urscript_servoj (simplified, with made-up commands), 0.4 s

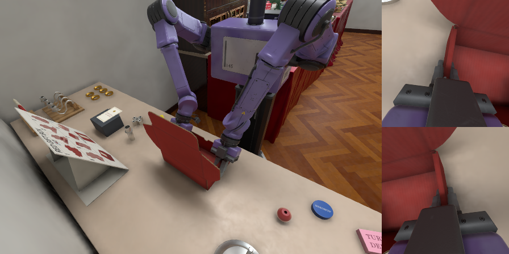R joints 126 2 25 117 -118 -40 145, 499 -111 808, 54 -2 -84, -4 -100 -1, 16. L joints 129 -4 20 116 37 32 -45, 506 118 809, 55 0 -83, -2 -100 -1, 14. Torso joints 716. Base. Camera 835 312 1393, -55 -51 -67, -62 78 -9
right: servoj([2.1945, 0.0426, 0.4420, 2.0341, -2.0569, -0.6961, 2.5374])
right: rq_move(213)
left: servoj([2.2484, -0.0619, 0.3484, 2.0324, 0.6413, 0.5631, -0.7865])
left: rq_move(217)
set_torso([0.716])
set_base([0.000, 0.000, 0.0000])

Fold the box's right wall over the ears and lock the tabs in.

right: servoj([2.2098, 0.0468, 0.4504, 2.0549, -2.0753, -0.7467, 2.5775])
right: rq_move(240)
left: servoj([2.2215, -0.0512, 0.3519, 2.0309, 0.5731, 0.6100, -0.7642])
left: rq_move(221)
set_torso([0.714])
set_base([0.000, 0.000, 0.0005])
